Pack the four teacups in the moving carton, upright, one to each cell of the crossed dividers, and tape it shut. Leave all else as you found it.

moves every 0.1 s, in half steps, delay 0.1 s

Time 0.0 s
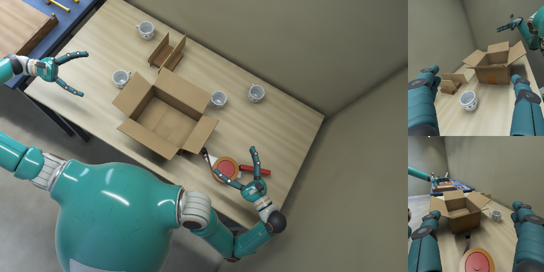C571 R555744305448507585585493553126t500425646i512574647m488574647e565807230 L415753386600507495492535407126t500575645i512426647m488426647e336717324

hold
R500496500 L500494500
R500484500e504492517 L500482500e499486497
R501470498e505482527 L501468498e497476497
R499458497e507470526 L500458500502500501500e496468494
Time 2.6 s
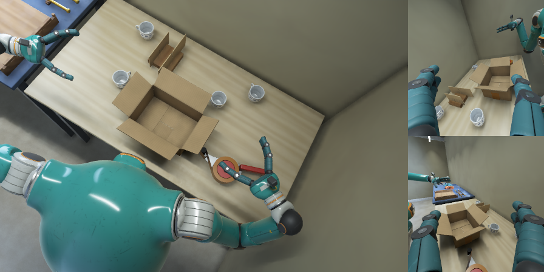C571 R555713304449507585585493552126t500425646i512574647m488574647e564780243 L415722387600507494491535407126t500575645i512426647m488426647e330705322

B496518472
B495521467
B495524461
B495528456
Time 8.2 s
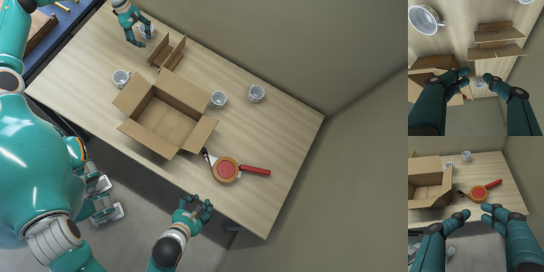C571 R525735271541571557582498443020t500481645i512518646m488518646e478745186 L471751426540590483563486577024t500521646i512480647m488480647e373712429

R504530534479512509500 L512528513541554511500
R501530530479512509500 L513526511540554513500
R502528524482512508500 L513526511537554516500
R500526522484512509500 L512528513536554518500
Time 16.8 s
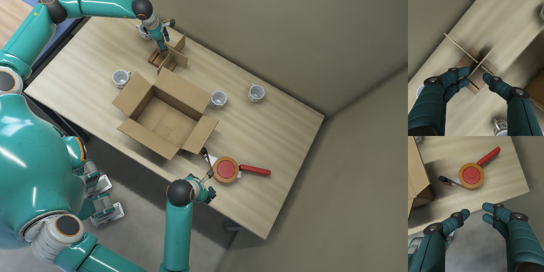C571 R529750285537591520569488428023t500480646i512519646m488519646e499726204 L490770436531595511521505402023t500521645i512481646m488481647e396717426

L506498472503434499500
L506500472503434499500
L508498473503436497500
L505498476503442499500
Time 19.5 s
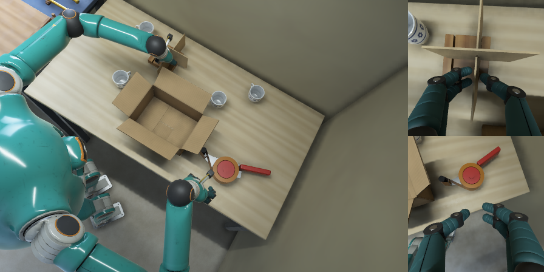C571 R529750285537591521569488428023t500480646i512519646m488519646e499726204 L491784427513592536588506453013t500515645i512486647m488486647e410725419

Lt500496500i500505500m500505500
Lt500496500i500505500m500505500
Lt500496500i500505500m500505500
Lt500499500i500501500m500501500
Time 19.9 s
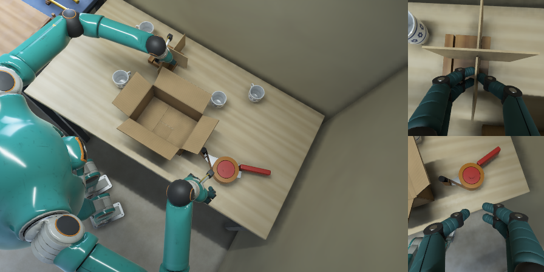C571 R529750285537591521569488428023t500480646i512519646m488519646e499726204 L491784427513592536588506453002t500510645i512492647m488492647e410725419

Lt500495497i500504497m500504497
Lt500489494i500508495m500508495
Lt500486493i500511495m500511495
L500490500
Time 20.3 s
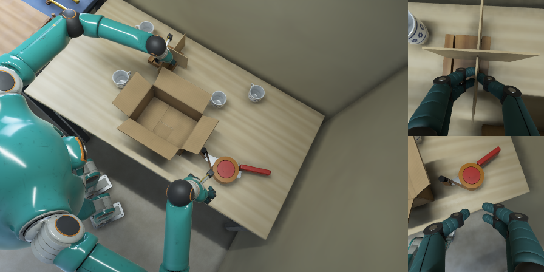C571 R529750285537591521569488428023t500480646i512519646m488519646e499726204 L491784427513592536588506453000t500509645i512493646m488493646e410725419

L500472500
L501450498499504502500
L500434496497512501500
L498416489497524503500
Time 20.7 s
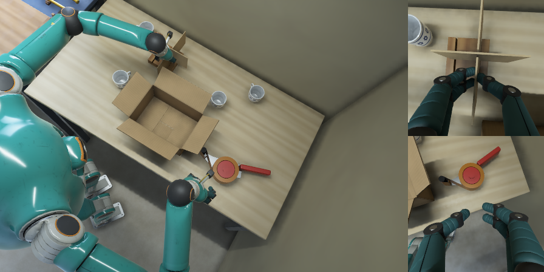C571 R529750285537591521569488428023t500480646i512519646m488519646e499726204 L491778427513593536588507452000t500509644i512493646m488494646e410722420

L498398482496538505500
L497390473493548506500
L495390462493554506500
L492402441494558504500
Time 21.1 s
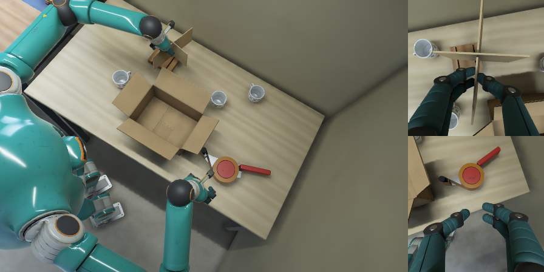C571 R529750285537591521569488428023t500480646i512519646m488519646e499726204 L491757423518594528572507431000t500509644i512493646m488494646e407712422

L491422417495560502500
L489450400497560501500
L489474389498556499500
L489490382497552497500e510496495
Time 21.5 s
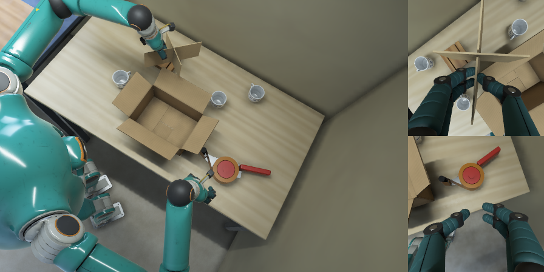C571 R529750285537591521569488428023t500480646i512519646m488519646e499726204 L489740405526595515534506406000t500509644i512493646m488494646e406705422

L489498382497552497500
L488508384497554497500
L489522387498556495500
L491538405498554493500
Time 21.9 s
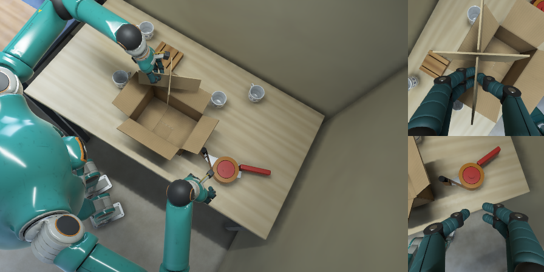C571 R529750285537591521569488428023t500480646i512519646m488519646e499726204 L487739379532595502494504400000t500509644i512493646m488494646e410705421

L492554435498550493500
L494556464500538494500
L499544485500524496500
L501528496499514497500
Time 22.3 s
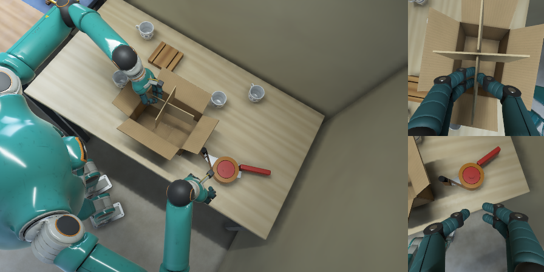C571 R529750285537591521569488428023t500480646i512519646m488519646e499727204 L485750363535593490458506409000t500509644i512494646m488494646e412713420

L500514500
L499504502
L499502502500500500500
hold
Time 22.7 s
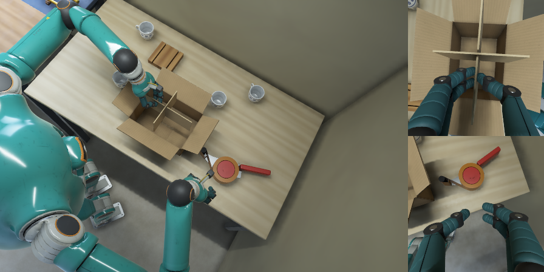C571 R529750285537591521569488428023t500480646i512519646m488519646e499726204 L486753362535593487453506412000t500509644i512494646m488494646e411715420

L500500500
hold
L503508503
L507526511501498498500
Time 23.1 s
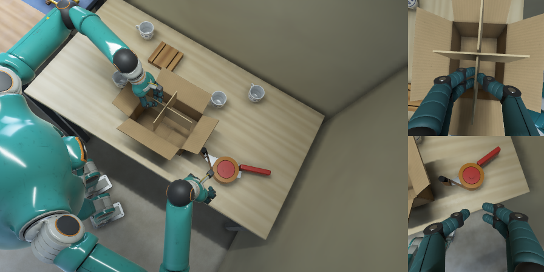C571 R529750285537591521569488428023t500480646i512519646m488519646e499726204 L486754362535593487453506412000t500509644i512494646m488494646e411715420

L507544511
L504552506
L502562501
L500574500
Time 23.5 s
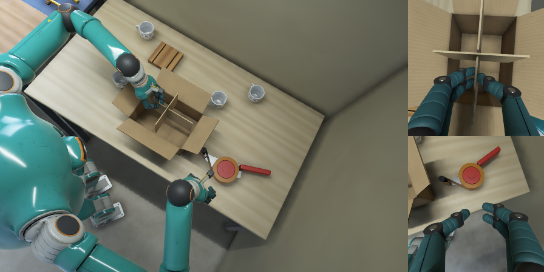C571 R529750285537591521569488428023t500480646i512519646m488519646e499726204 L487764364536592488453507412000t500509644i512494646m488494646e410720420

L500576500
L500574500
L500560500
L500542500
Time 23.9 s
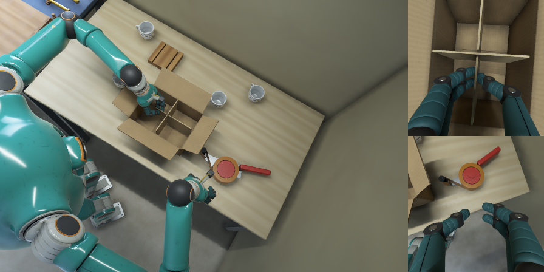C571 R529750285537591521569488428023t500480646i512519646m488519646e499726204 L487780364536593488453507412000t500509644i512494646m488494646e408729420

L500522500500498500500
L500508500
hold
hold
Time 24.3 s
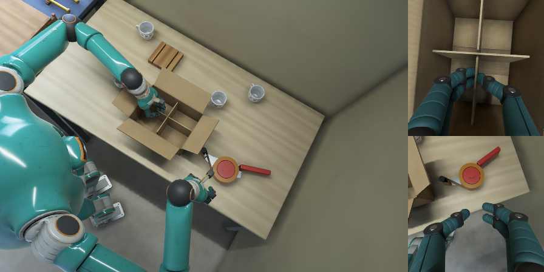C571 R529750285537591521569488428023t500480646i512519646m488519646e499726204 L487785364536592488454507412000t500509644i512494646m488494646e407732419

hold
Lt500494497i500505498m500505498
L500498500t500499500i500501500m500501500
L500496500t500502500i500498500m500498500
L500492500t500502500i500497500m500497500
L500476500t500503500i500496500m500496500
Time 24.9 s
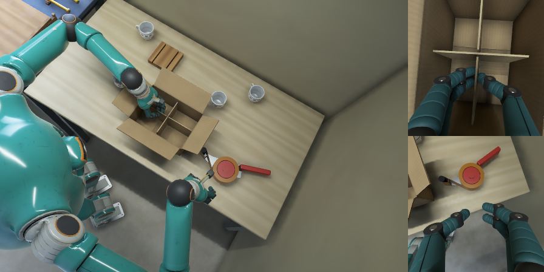C571 R529750285537591521569488428023t500480646i512519646m488519646e499726204 L487784364536592488454507412001t500511645i512492647m488492647e407732419

L497456501500498500500t500506500i500493500m500493500
L490436509497488503500t500505500
L484426520493474508500
L473430532488456515500
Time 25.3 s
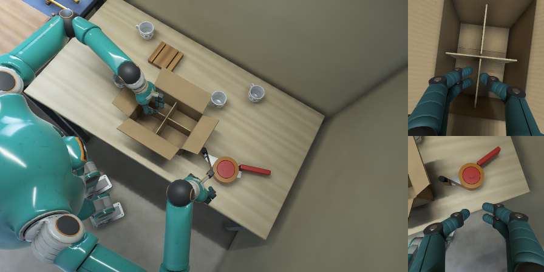C571 R529750285537591521569488428023t500480646i512519646m488519646e499726204 L485773366536593489460504408013t500516645i512486647m488486646e407727420

L463442542484442520500e477456517
L458454548484436520500m500499500
L457464552487434518500
L454476555488434519500
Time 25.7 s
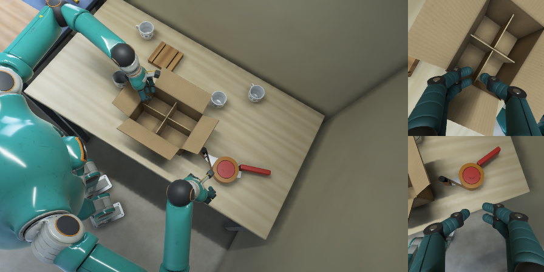C571 R529750285537591521569488428023t500480646i512519646m488519646e499726204 L477761375528596492503491400015t500516645i512485647m488485646e402718424

L453482557489434517500
L450490558492434516500t500500501
L450494558492434516500
L450502558492434516500
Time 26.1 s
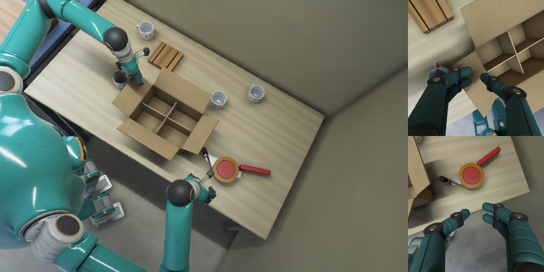C571 R529750285537591521569488429023t500480646i512519646m488519646e499726204 L466757388518598496553487416015t500516645i512485647m488484646e392713427

L454508555494432517500
L458516550496432518500
L465524542496434516500
L472536534499434515500
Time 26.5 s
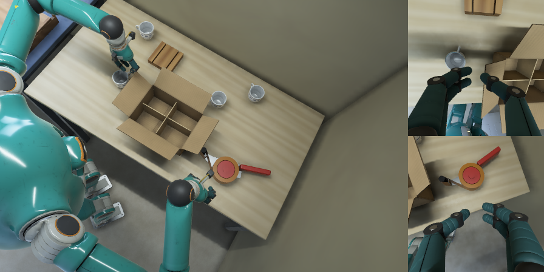C571 R529750285537591521569488428023t500480646i512519646m488519646e499726204 L456760400508600498589492454015t500516646i512485647m488484646e382710429

L479544528499434515500
L487550518500440513500
L492550510502448511500
L498538506503462510500
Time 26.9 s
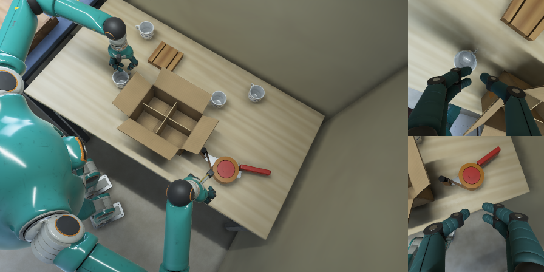C571 R529750285537591521569488428023t500480646i512519646m488519646e499726204 L451770405499600499600501500015t500516646i512485647m488484646e380712429

L500526500500476504500
L501514498499488502500
L500506500
L500502500502498501500
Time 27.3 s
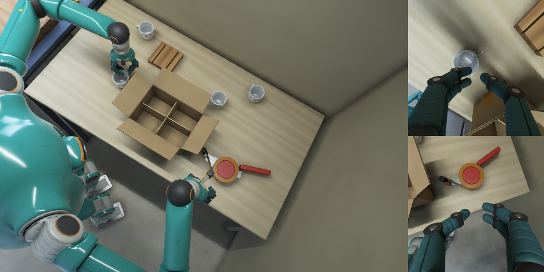C571 R529750285537591521569488428023t500480646i512519646m488519646e499726204 L451775406495600499599505516015t500516646i512485647m488484646e382716429

L500500500
hold
hold
L500520504498498499500t500502500i500498500m500498500
L502542507498496499500
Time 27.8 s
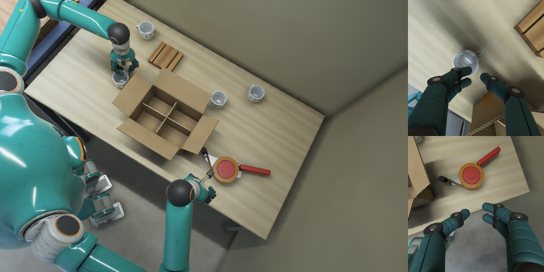C571 R529750285537591521569488428023t500480646i512519646m488519646e499726204 L451775406495600499598505517015t500516646i512485647m488484646e382716429

L500554504500496500500
L501552503e503516499
L500544500
L500534500
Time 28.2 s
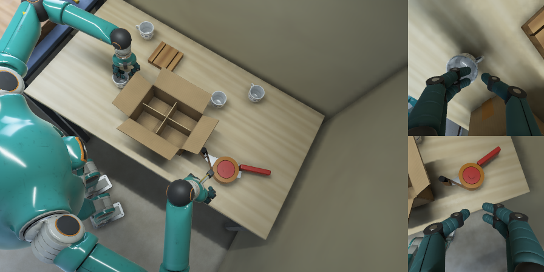C571 R529750285537591521569488428023t500480646i512519646m488519646e500727204 L451786407495600499598505519018t500518646i512483647m488483647e382720428

L500520500
hold
hold
Lt500495500i500504500m500504500
Lt500494500i500505500m500505500
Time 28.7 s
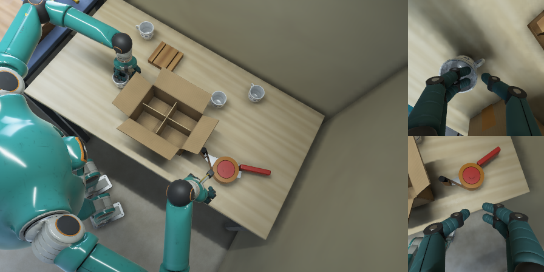C571 R529750285537591521569488428023t500480646i512519646m488519646e500727204 L451790407495600499598505519019t500518646i512483647m488483647e382722428

Lt500494500i500505500
Lt500494500i500505500m500505500
Lt500494500i500505500m500505500
Lt500494500i500505500m500505500
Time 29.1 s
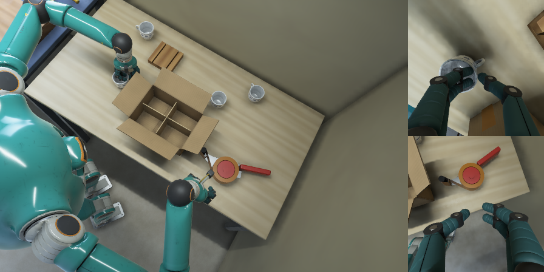C571 R529750285537591521569488428023t500480646i512519646m488519646e500727204 L451790407495600499598505519006t500511646i512488647m488488647e382722428

L500496500t500498499i500501499m500501499
L500480500t500489494i500508496m500508496
L500456500500504500500t500479488i500516492m500516492
L500428500500514500500t500474483i500522489m500522489
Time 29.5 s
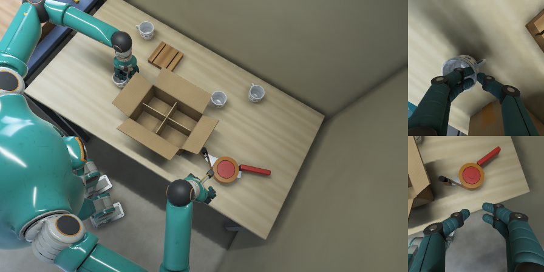C571 R529750285537591520569488428023t500480646i512519646m488519646e500727204 L451787407495600499598505519002t500508645i512489647m488488647e382721428

L500408500500524500500t500476485
L500392500500532500500m500522489
L501384498498536499500t500477486
L511384489498540499500
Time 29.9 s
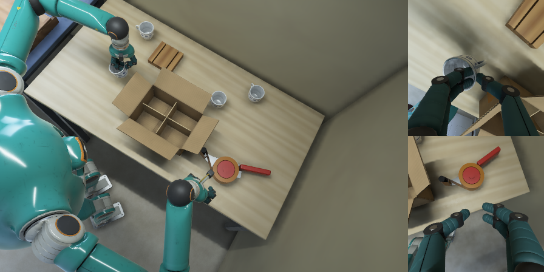C571 R529750285537591521569488428023t500480646i512519646m488519646e500727204 L451766407496600500600504499000t500507644i512490646m488489647e382712429

L523392479501544498500
L546412457501546498500e563460487
L566440437498546499500e585456479
L580474425500544500500e597472470
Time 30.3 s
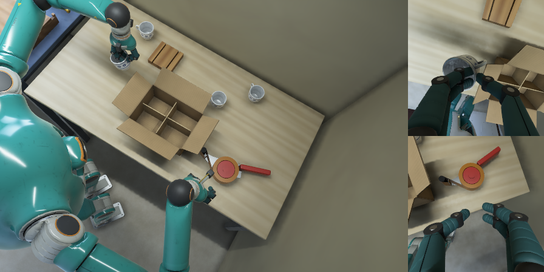C571 R529750285537591520569488428023t500480646i512519646m488519646e500727204 L458744400497600501594503466000t500507644i512490646m488489647e390704427

L585502421500540500500e604498462
L585524421499538497500e597516459
L579544427499538497500e586526458
L566548439501534498500
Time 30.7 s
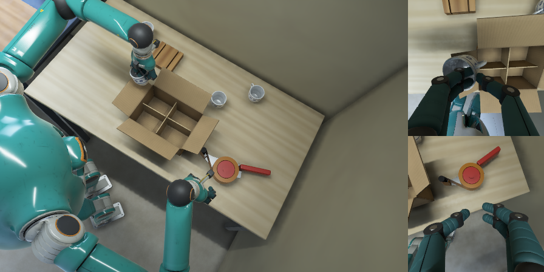C571 R529750285537591520569488428023t500480646i512519646m488519646e500727204 L477746382498600501579503439000t500507644i512490646m488489646e412702419

L551546451501528498500
L534538468501518498500
L520526482501512498500
L510514491
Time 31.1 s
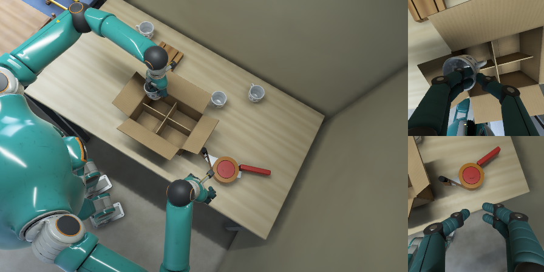C571 R529750285537591520569488428023t500480646i512519646m488519646e500727204 L487755373498600502566503425000t500507644i512490646m488489647e424707412

L504506495498502499500t500478487m500523488
hold
hold
hold
L500518500502504501500
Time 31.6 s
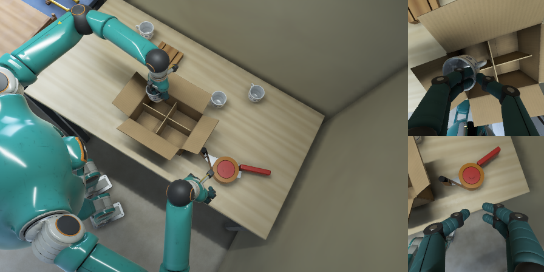C571 R529750285537591521569488428023t500480646i512519646m488519646e500727204 L488757372499600501564502424000t500507644i512490646m488489646e426708411

L499538497502508501500
L499552497
L501558498500504500500
L500564500
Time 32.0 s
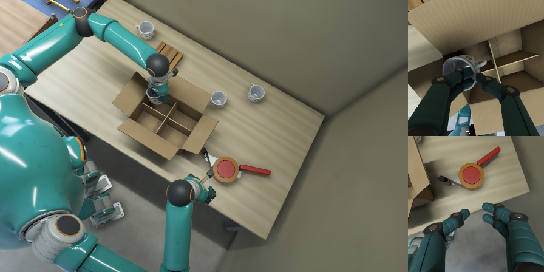C571 R529750285537591521569488428023t500480646i512519646m488519646e500727204 L488764371498600502562503421000t500507644i512490646m488489646e426712411

L500564500
L500564500
L500562500
L500550500
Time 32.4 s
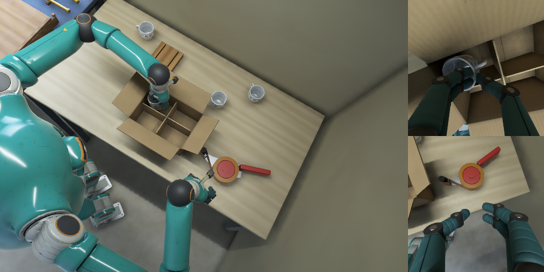C571 R529750285537591521569488428023t500480646i512519646m488519646e500727204 L488778371498600502561503420000t500507644i512490646m488489646e425719410

L500540500
L500530500
L500522500
hold
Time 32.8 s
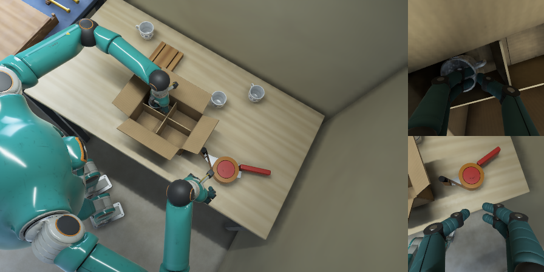C571 R529750285537591521569488428023t500480646i512519646m488519646e500727204 L488787371498600502561503420000t500508645i512491646m488490646e425724410

hold
L497504501t500476486m500520490
hold
R500500500 Lt500481490i500514493m500515493
L499502504t500493497i500505498m500506498
L496502505t500501500i500499500m500499500
L496500505t500502500i500498500m500498500
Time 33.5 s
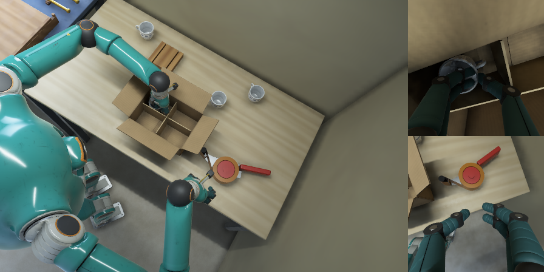C571 R529750285537591521569488428023t500480646i512519646m488519646e500727204 L488789371498600502561503420001t500509645i512492645m488490645e425725410

L496496505t500502499i500496500m500496500
L497478503t500502499
L499454502
L500430504500494500500m500501500
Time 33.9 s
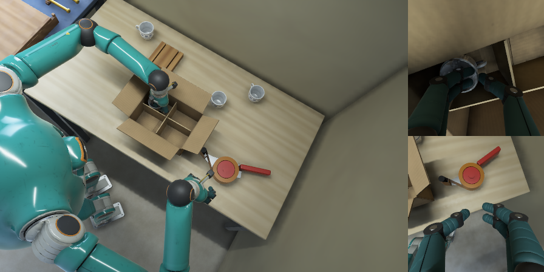C571 R529750285537591521569488428023t500480646i512519646m488519646e500727204 L487787372498600502561503421007t500512645i512489645m488487645e424724410

L497416514501486498500t500502500m500501500
L489418534502464494500i500498501m500500501
L483432556503442493500t500502501m500499501
L482446566501434492500
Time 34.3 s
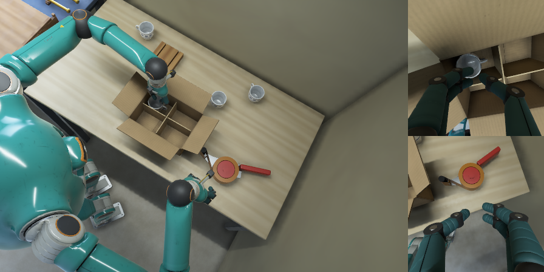C571 R529750285537591521569488428023t500480646i512519646m488519646e500727204 L486770376500600503571502430010t500514645i512488646m488487646e422715414

L483458568499434491500m500499500
L482468570499434491500m500499500
L481476574499432491500
L479484578498432489500
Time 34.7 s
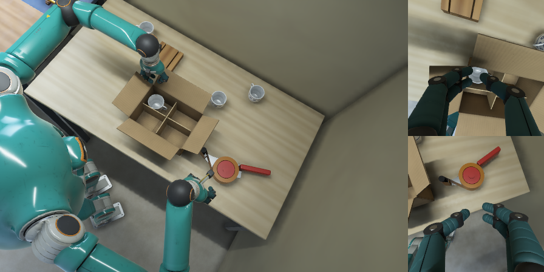C571 R529750285537591521569488428023t500480646i512519646m488519646e500727204 L482760391506600505596495474012t500516646i512486646m488486646e411710420

L479490580496434488500
L478496581496434488500i500499500
L479496580494434487500
L478498581494434487500
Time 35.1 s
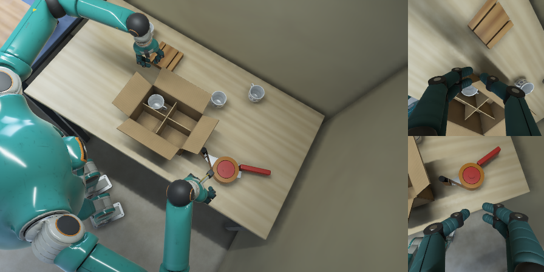C571 R529750285537591521569488429023t500480646i512519646m488519646e500727204 L478757409512599506596486525013t500516646i512486646m488486646e399708425

L480500582494432487500e453488510
L480504582494432487500
L479508580493434489500
L479512580492434486500
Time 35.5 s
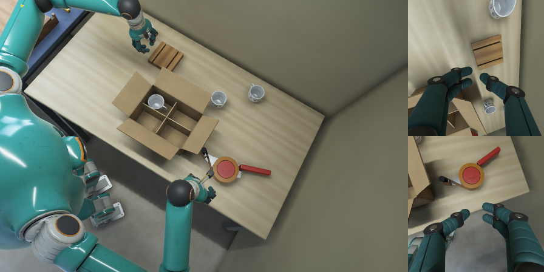C571 R529750285537591521569488428023t500480646i512519646m488519646e499726204 L473757427518598510569480570013t500516646i512485646m488486646e388706428

L480514580490434486500
L479520578489436485500
L480524576489436485500
L480528576489436483500
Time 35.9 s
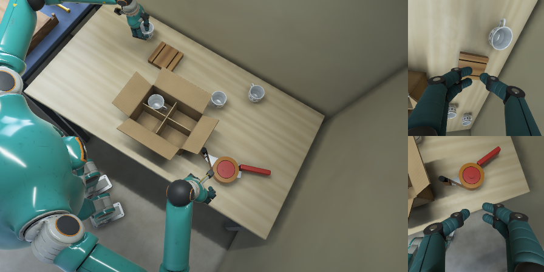C571 R529750285537591521569488428023t500480646i512519646m488519646e499727204 L469761445523596513524482595013t500516646i512485646m488486646e380707429

L481532574489436483500
L481536574487436482500
L481536572486436482500
L484534565487442484500
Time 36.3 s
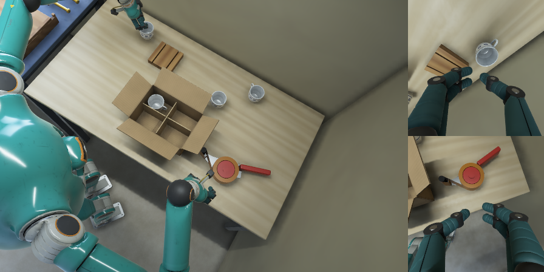C571 R529750285537591521569488428023t500480646i512519646m488519646e499727204 L464768462528594516474491596013t500516646i512485646m488486646e376710429

L486530555490452486500
L490520539493466489500
L493512525496478494500
L498506512499488497500
